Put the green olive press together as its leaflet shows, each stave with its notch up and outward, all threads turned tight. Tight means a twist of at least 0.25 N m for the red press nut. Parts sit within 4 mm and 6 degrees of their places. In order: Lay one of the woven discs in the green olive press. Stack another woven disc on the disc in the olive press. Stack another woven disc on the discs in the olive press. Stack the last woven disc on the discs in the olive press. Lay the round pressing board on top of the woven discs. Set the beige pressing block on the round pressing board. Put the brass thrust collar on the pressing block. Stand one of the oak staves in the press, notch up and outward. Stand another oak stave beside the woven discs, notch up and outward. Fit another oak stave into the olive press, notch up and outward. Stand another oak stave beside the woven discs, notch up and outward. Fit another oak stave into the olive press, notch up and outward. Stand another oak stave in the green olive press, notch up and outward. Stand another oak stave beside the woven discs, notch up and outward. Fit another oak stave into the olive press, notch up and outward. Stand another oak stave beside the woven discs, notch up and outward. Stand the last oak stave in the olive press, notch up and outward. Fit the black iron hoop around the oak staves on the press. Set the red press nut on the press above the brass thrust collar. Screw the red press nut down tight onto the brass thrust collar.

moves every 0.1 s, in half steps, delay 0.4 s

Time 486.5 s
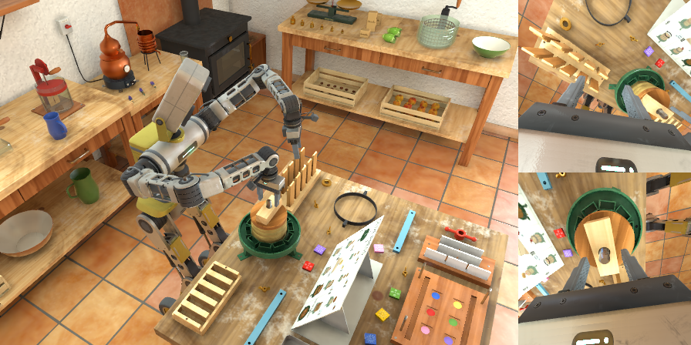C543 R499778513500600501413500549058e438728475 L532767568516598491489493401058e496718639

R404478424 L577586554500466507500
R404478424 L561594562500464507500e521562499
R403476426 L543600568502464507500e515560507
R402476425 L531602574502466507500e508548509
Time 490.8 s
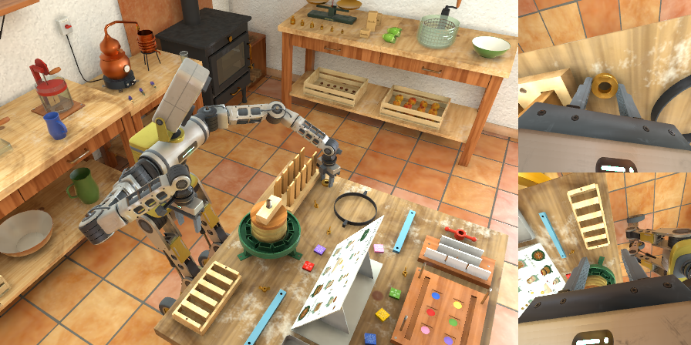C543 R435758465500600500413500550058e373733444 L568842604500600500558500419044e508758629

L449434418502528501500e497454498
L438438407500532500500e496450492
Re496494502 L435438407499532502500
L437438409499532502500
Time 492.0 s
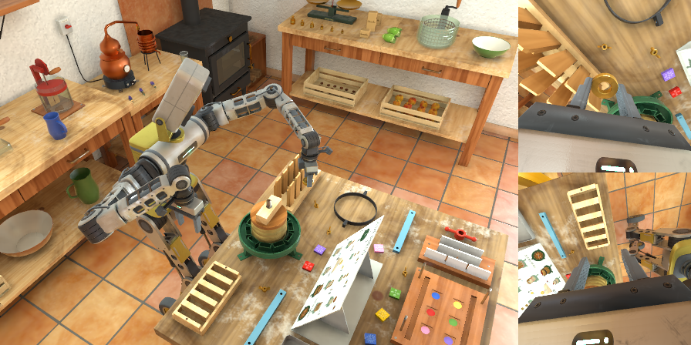C543 R435758465500600500413500550058e372732445 L539800560500600500509500400044e507734625

L437438409500532500500e482468425
L434438409499532502500e478472423
L432444411499532502500e475478421
L428460420500530500500e474484432
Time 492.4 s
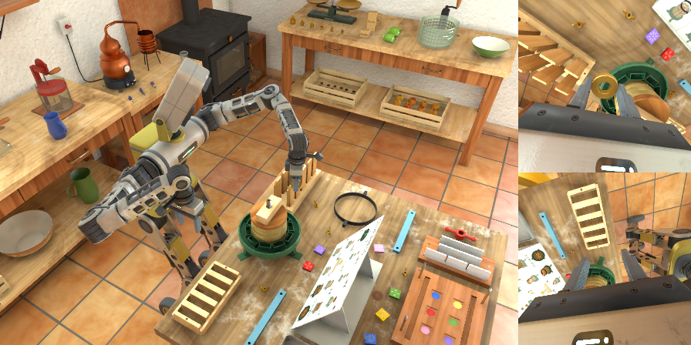C543 R435758465500600500413500550058e372732445 L525786540500600501484501401044e505727611

L424482434500526500500e477490442
L442504458500518500500e485498463
L467518477497510500500e496504482
L486516492499504502500
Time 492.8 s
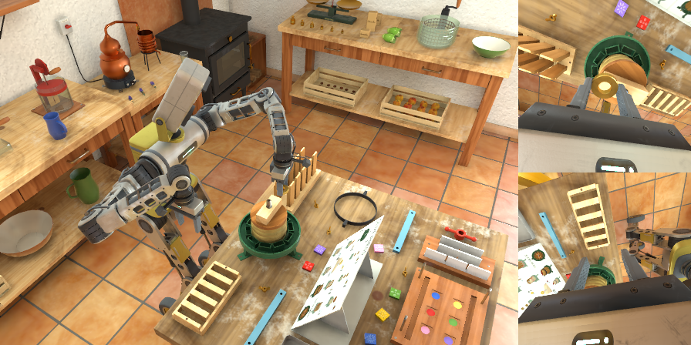C543 R435758465500600500413500550058e372732445 L511774522500600500461500408044e500721595

L497508498500502500500
L500500500
hold
L502500501
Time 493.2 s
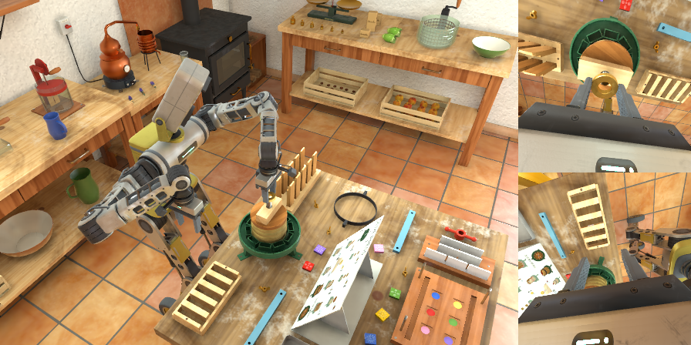C543 R435758465500600500413500550058e372732445 L500775514500600500451500413044e497720586

L500510503
L499522502
L500530500
L500534500
L500534500
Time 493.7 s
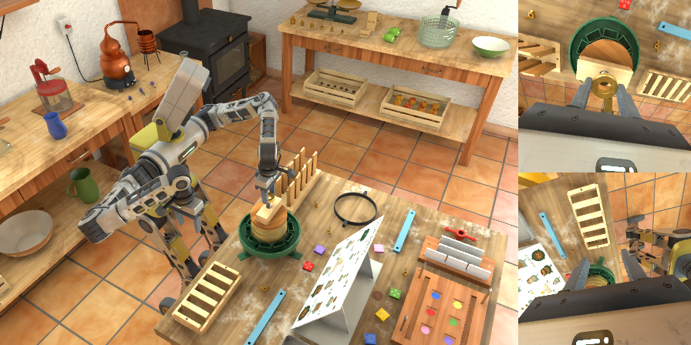C543 R435758465500600500413500550058e372732445 L500776514500600500450500413044e497720586

L502530501
L500518500
hold
L500500500
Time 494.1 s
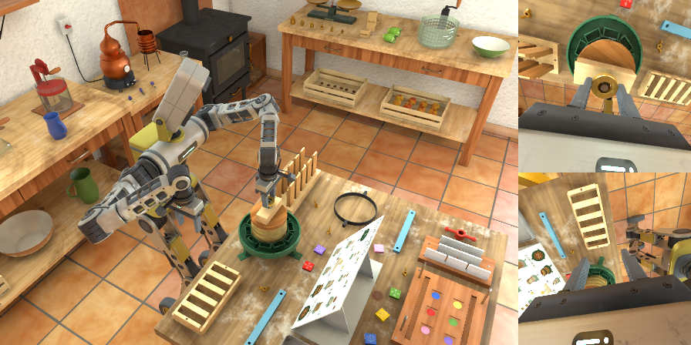C543 R435758465500600500413500550058e372732445 L500782514500600500450500413044e498723586

hold
L500500500500500500513
L500498500
L500496500
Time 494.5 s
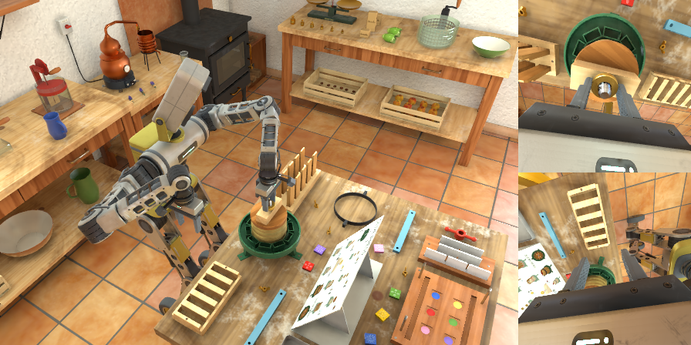C543 R435758465500600500413500550058e372732445 L500786514500600500450500413044e499725586

hold
hold
hold
hold
hold
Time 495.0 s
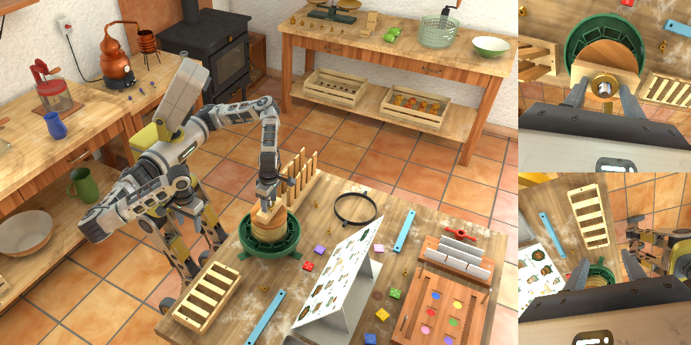C543 R435758465500600500413500550058e372732445 L500786514500600500450500413057e499725586

L500472500
L500444503e489474504
L504436511500492500500e489468511
L509450522500482500471e494474521
L521472541500466500500e504480541
L530494563500448500500e511486561
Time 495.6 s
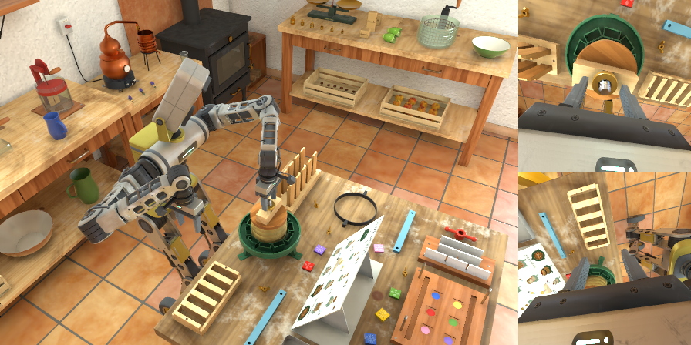C543 R435758465500600500413500550058e372732445 L500782514500600500450500413057e499724586

L538510582500430500500e513490578
L542526593500420500500e513496585
L543546591500414500500e511506584
L542564587500410500500e510514576
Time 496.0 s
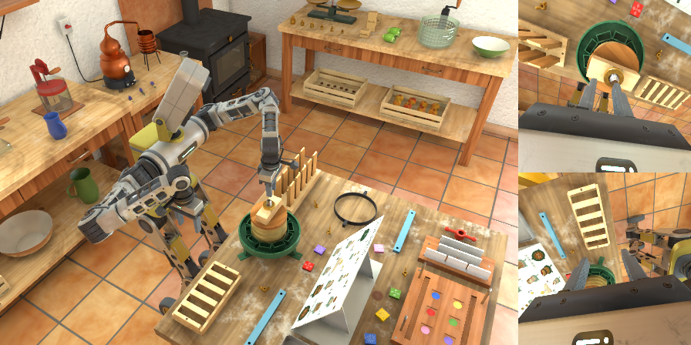C543 R435758465500600500413500550058e372732445 L503773520500600500467500406028e498718591

L538574582500412503500e508518569
L536574578500416500500
L531566569500426500500
L525554557500438500500
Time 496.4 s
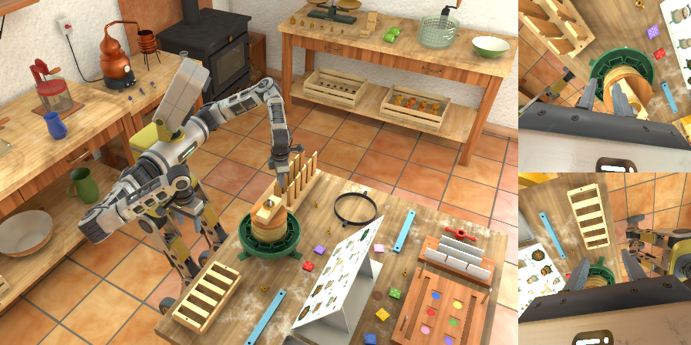C543 R435758465500600500413500550058e372732445 L512780539501600500526500403028e501717608

L518540542500454500500e507530533
L514528528500468500500e506526525
L508514516500484500500e503514512
hold
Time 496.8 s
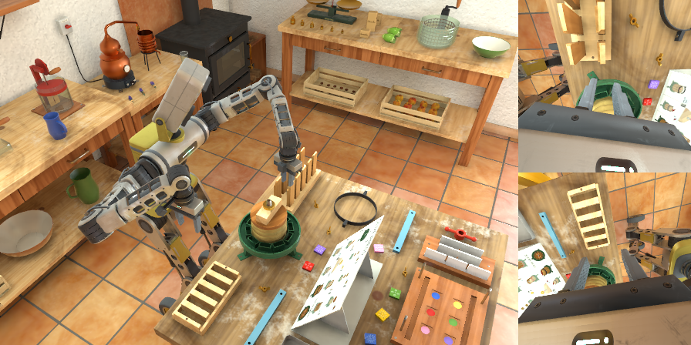C543 R435758465500600500413500550058e372732445 L520795555500600500575500434028e503722622

hold
hold
L500520500
L498538499
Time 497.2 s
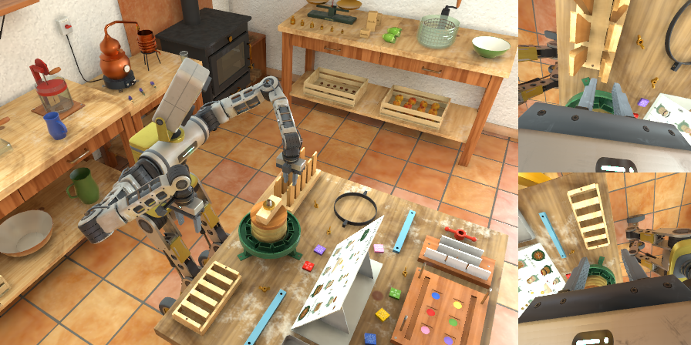C543 R435758465500600500413500550058e372732445 L522800560500600499587500450028e504726627

L498544499
L498536499
L500522500
L500508500
hold
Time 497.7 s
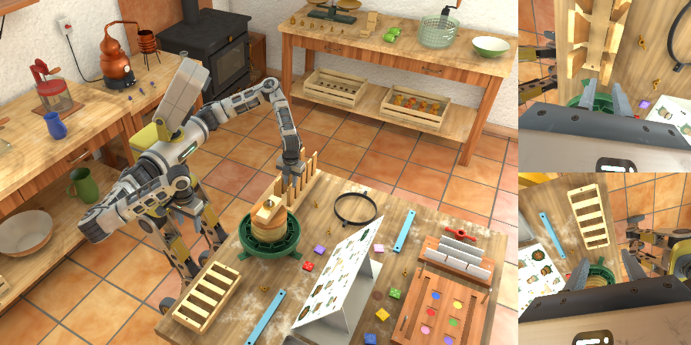C543 R435758465500600500413500550058e372732445 L522804560500600500587500450028e504728627

L500500500500500500472
hold
hold
hold
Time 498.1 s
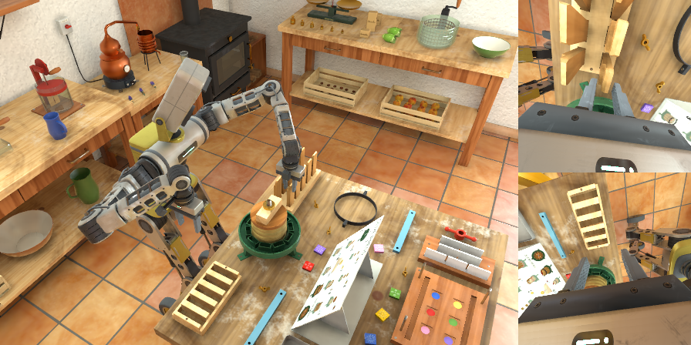C543 R435758465500600500413500550058e372732445 L522809560500600500587500450028e505730626

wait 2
L500468500
L500436500500502500500
L502424491500518500500e488468499
L501432483502540501500
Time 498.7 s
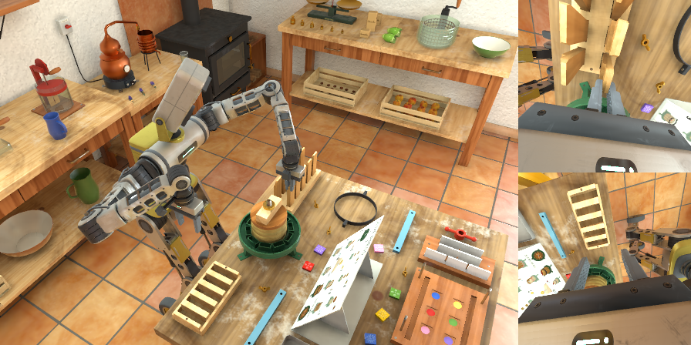C543 R435758465500600500413500550058e372732445 L522809560500600500587500450010e505730626

L503440470501568498500
L505446461500588500500
L506454452500600500500e506496456
L507462445500606500500e505496448
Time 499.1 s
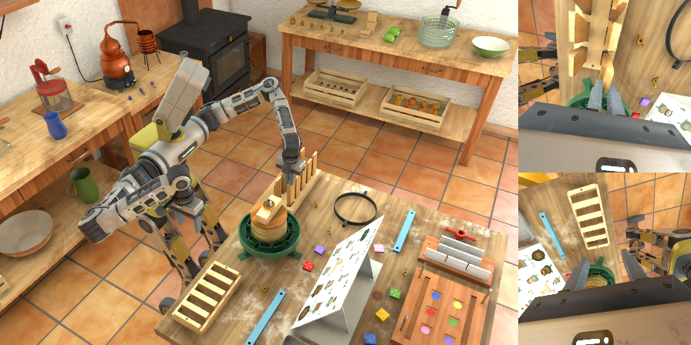C543 R435758465500600500413500550058e372732445 L522799559500600499584500445010e504726627

L509478436500608500500e506504439
L509490432500608500500e507512432
L510496427500608500500e505516428
L510496427498608499500e502518426
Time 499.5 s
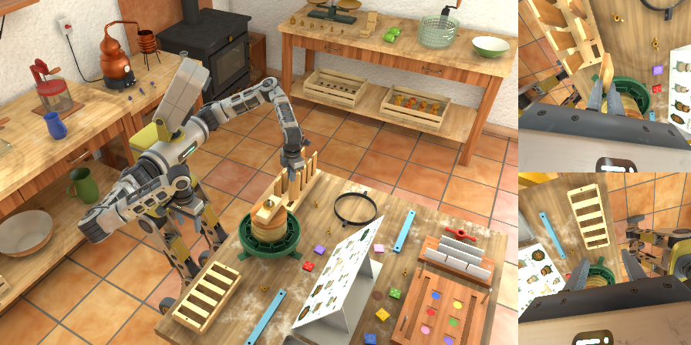C543 R435758465500600500413500550058e372732445 L523787551500600500539500408010e504724621

L509498426498606499500e497520425
L510498427500606497500e491520423
L509498426500608497500e486520419
L506498426500608500500e479522416
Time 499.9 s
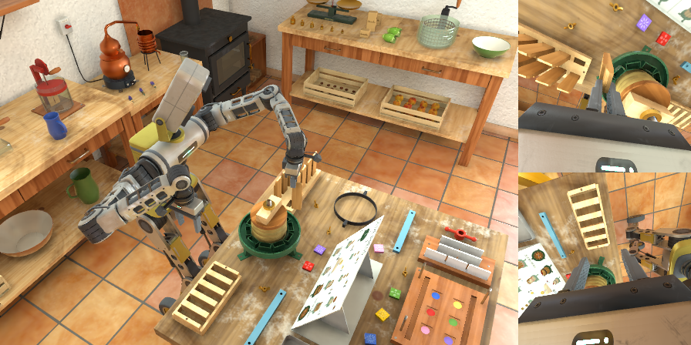C543 R435758465500600500413500550058e372732445 L524784537499600500461500408010e505726606

L502498426500608500500e470520414
L496500426498608499500e464520415
L486500429498608499500e456520419
L477500432498608499500e449520418
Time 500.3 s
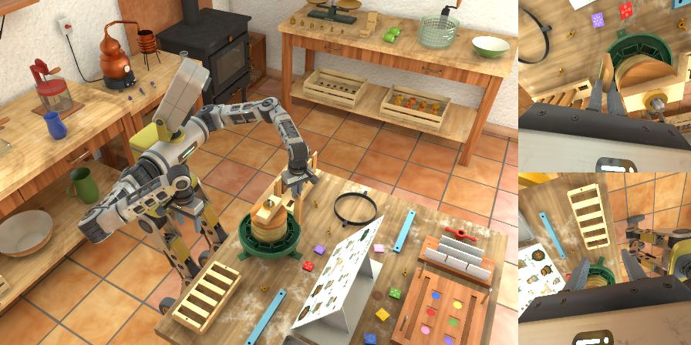C543 R435758465500600500413500550058e372732445 L526783521500600500407500462010e503730589

L469500436500608497500e443518423
L461498440500608497500e436516426
L452498448500608500500e441510442
L444500457500604500500e464502468
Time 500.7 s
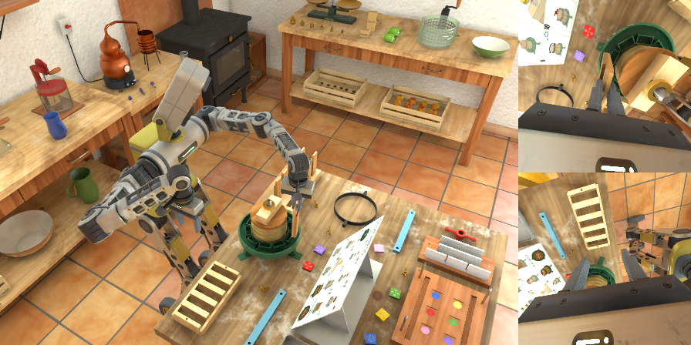C543 R435758465500600500413500550058e372732445 L525783506499600500408499539010e495735571

L447502474498582499500
L450502492498558499500
L452502506499542502500
L452502514499530502500
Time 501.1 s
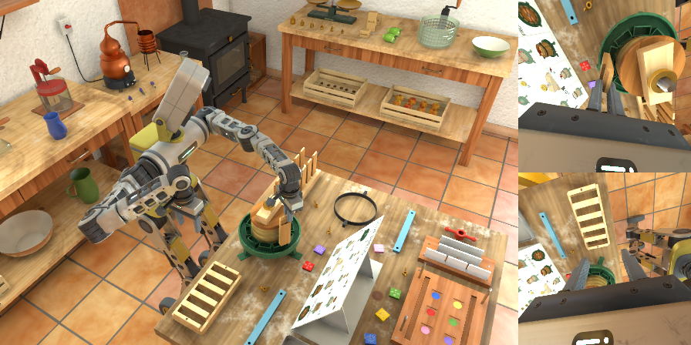C543 R435758465500600500413500549058e372732445 L516783493500600500464500593010e482738556

L458502516500520500500
L476502512
hold
hold
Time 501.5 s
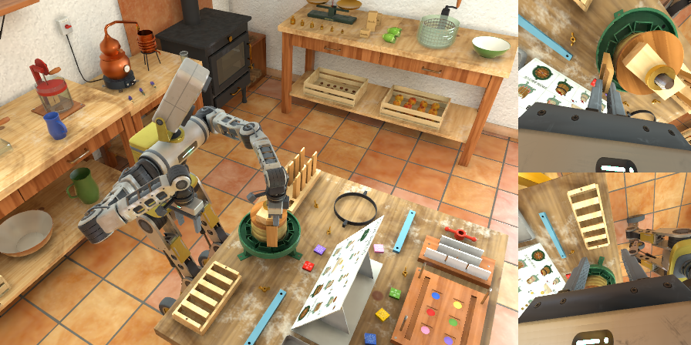C543 R435758465500600500413500550058e372732445 L505784491500600500511500599010e486736560

hold
L502508501499502502500
L502516501
L502524501
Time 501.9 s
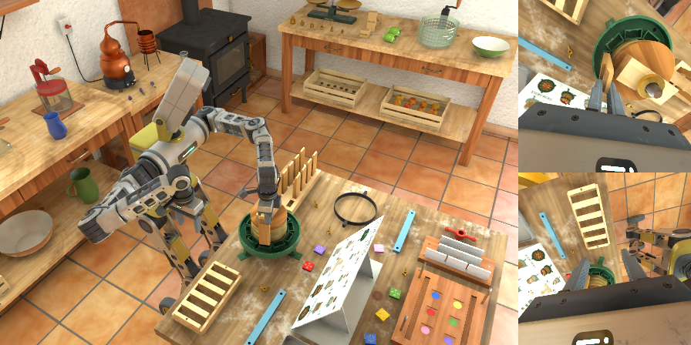C543 R435758465500600500413500550058e372732445 L499784493501600500520500598010e490735564

L500528500e503506500
L500530500
L500526500
L500516500
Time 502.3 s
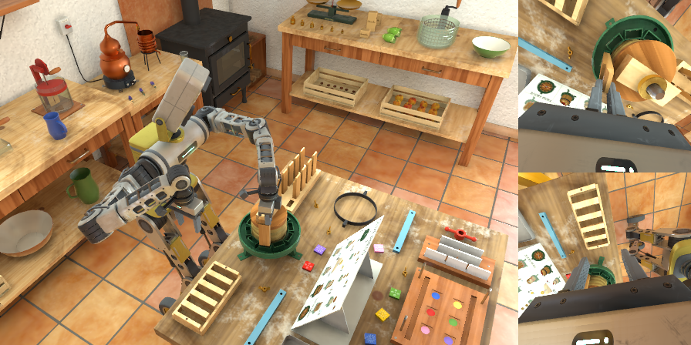C543 R435758465500600500413500550058e372732445 L499786493500600499521501598010e491736565

L500504500
hold
hold
L500500500500500500510
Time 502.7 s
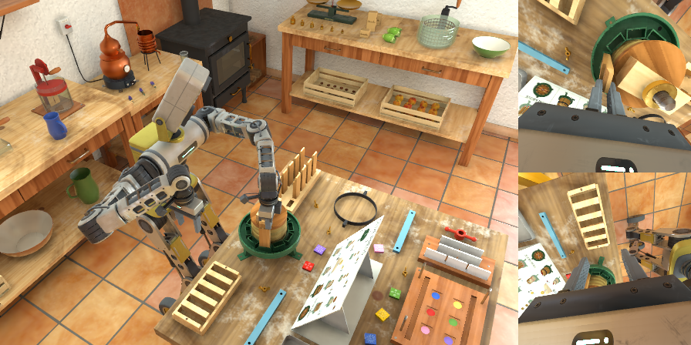C543 R435758465500600500413500550058e372732445 L499792493500600499521501598010e491738565

L500500497500500500507
hold
hold
hold
hold
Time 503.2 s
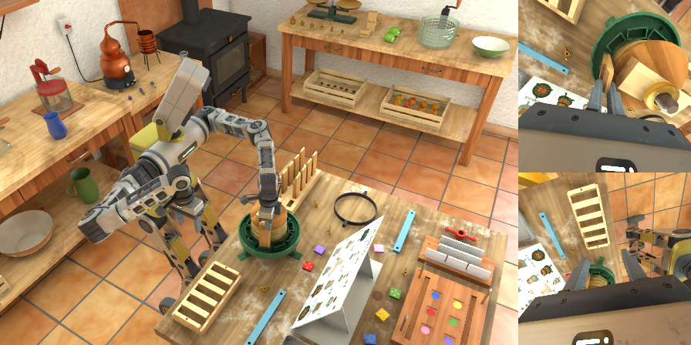C543 R435758465500600500413500550058e372732445 L499792493500600499521501598010e491738565

hold
L500468500
L502436507500498500511
L509424527500488500500
L520434556502474501500e524458551
L534452587502462501500e541462584
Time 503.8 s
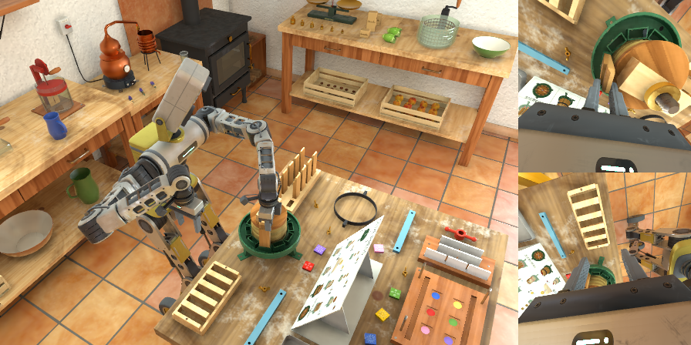C543 R435758465500600500413500550058e372732445 L499792493500600499521501598017e491739565

L542470610500454500500e550470609
L543486621500452500500e548482622
L544496627502452501500e538492625
L544504627502450501500e528500622
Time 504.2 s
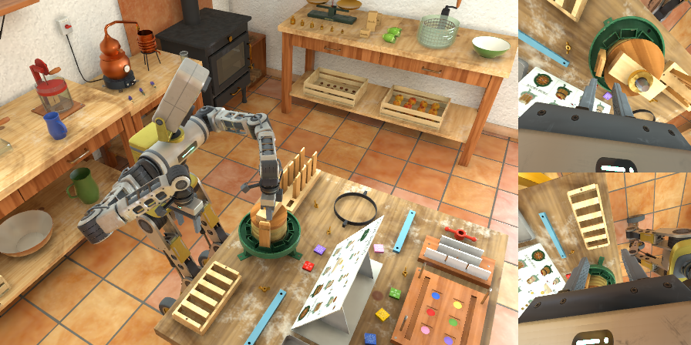C543 R435758465500600500413500550058e372732445 L501779498500600499512501599028e493731570

L545512625502450501500e517506619
L544530620502450501500e509514613
L542548616502450501500e503524608
L540564609502450501500e497532599
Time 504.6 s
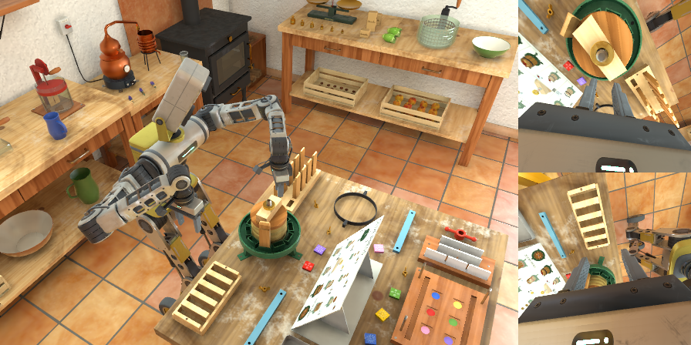C543 R435758465500600500413500550058e372732445 L511774523500600499478501598028e503727595

L537572604502450501500e492536592
L534572597502454501500e488536581
L533568588500458500500e485534572
L525554569501468498500
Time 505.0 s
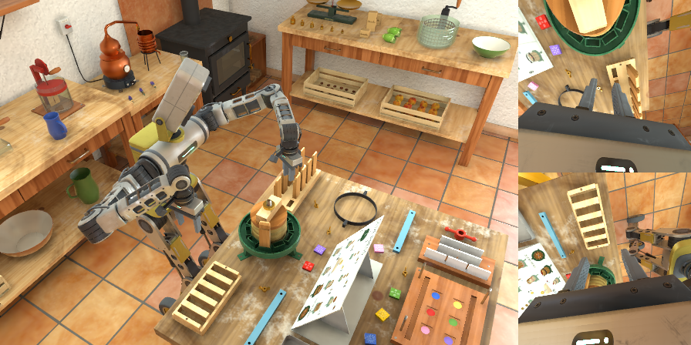C543 R435758465500600500413500550058e372732445 L521780548500600499444501583028e506730619

L516538548503478500500
L509518524500488500500
hold
hold
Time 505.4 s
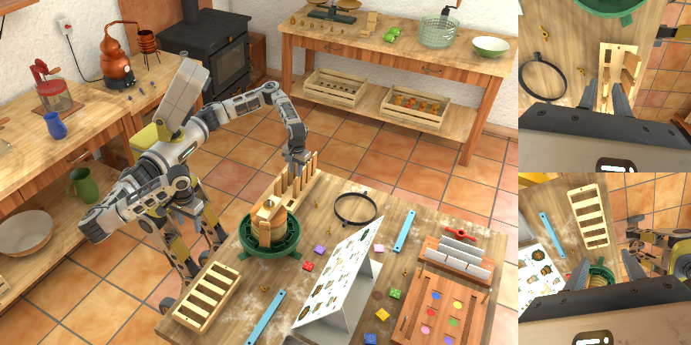C543 R435758465500600500413500550058e372732445 L529795569500600499419500559028e504737637

hold
hold
L500518500
L500538500
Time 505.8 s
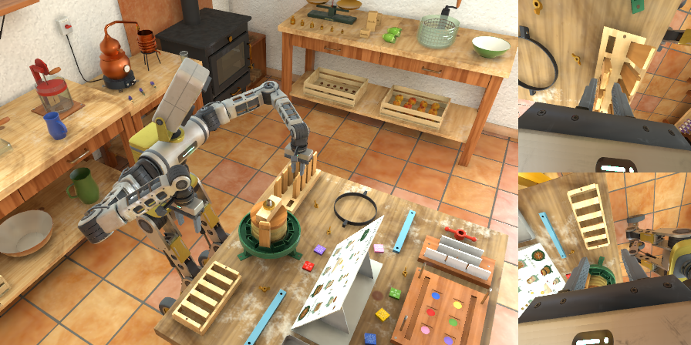C543 R435758465500600500413500550058e372732445 L531800576500600499413500550028e503740642

L500544500
L500538500
L500522500
hold
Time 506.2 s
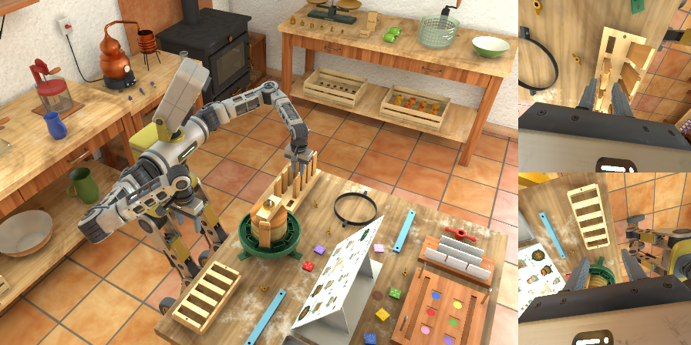C543 R435758465500600500413500550058e372732445 L531801575500600499413500550028e503740642

hold
L500500500500500500472
hold
hold
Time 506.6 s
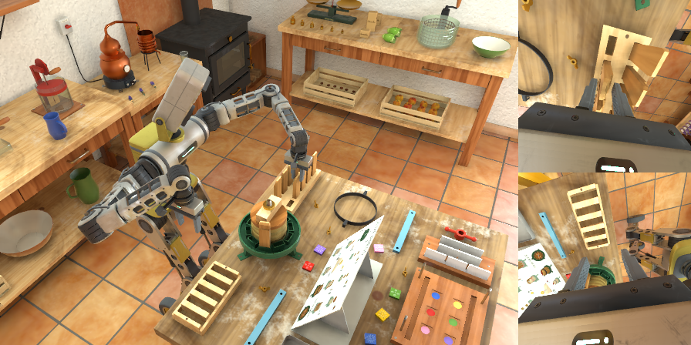C543 R435758465500600500413500550058e372732445 L531809576500600500413500550028e504743642

hold
hold
hold
L500468500
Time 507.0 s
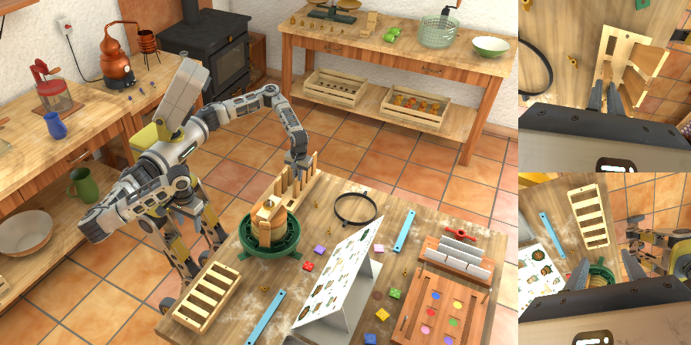C543 R435758465500600500413500550058e372732445 L531809576500600500413500550010e504743642

L500438497500498500500e496472499
L499428484500486500500
L498438466502470501500
L499450439500448500500
L496458416500428500500
L495458398500412500500e516466407
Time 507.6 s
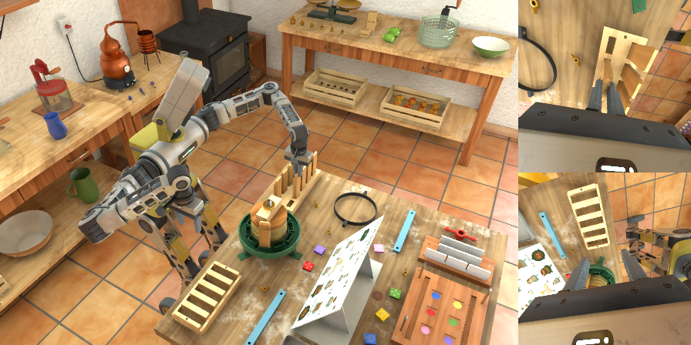C543 R435758465500600500413500550058e372732445 L531801575500600499413500548010e503741642

L494456387500402500500e510462392
L494464380500396500500e503468384
L495478375500396500500e494476377
L494488372498396499500
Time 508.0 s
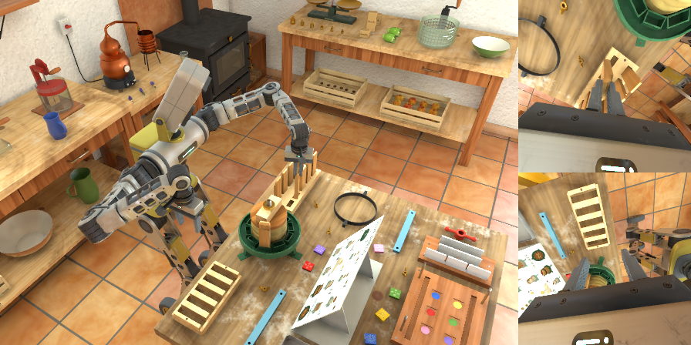C543 R435758465500600500413500550058e372732445 L530790561500600500400500508010e505735631

L493494374500396497500
L492498378498400499500
L490500384498404499500
L484500399498416499500
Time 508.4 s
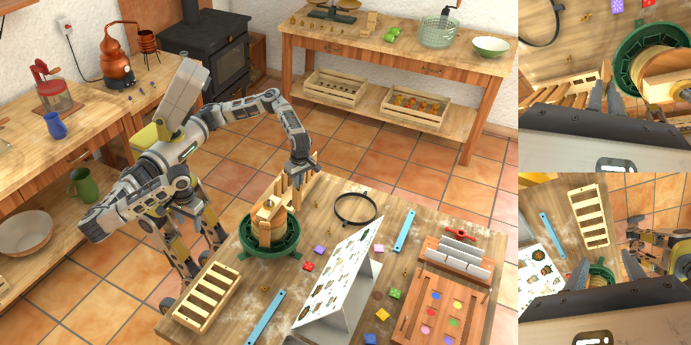C543 R435758465500600500413500550058e372732445 L528784535499600501422500437010e506728606

L475500418500428500500
L472500431500436500500
L457502447500444500500
L442504463500452497500e485486486
